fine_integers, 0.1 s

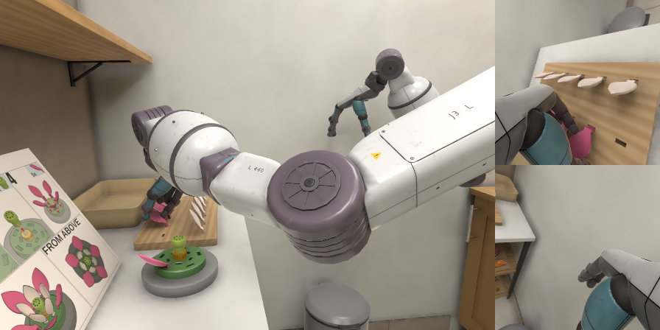R 684 -113 1022, 0 0 -100, 100 0 0, 119, tips 21 -14 152, 30 130 154, 6 130 155. L 849 544 858, 26 40 -88, -39 88 29, 26, tips 22 -26 153, 22 -91 155, 9 -54 91. Base. Camera 110 858 1151, 74 -64 -21, -66 -75 -2
68431,-11283,102153,22213,22207,-51,11900,2134,-1356,15192,2993,12958,15361,576,13027,15451,84894,54352,85821,-4917,27149,5138,2627,2181,-2591,15323,2195,-9131,15455,896,-5385,9129,0,0,0

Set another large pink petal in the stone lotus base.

68429,-11259,102164,22204,22189,-79,11900,2124,-1353,15192,2996,12954,15362,572,13023,15453,84897,54353,85919,-4918,27149,5141,1028,2182,-3638,15123,2358,-8050,15266,895,-5326,8736,11,-8,1
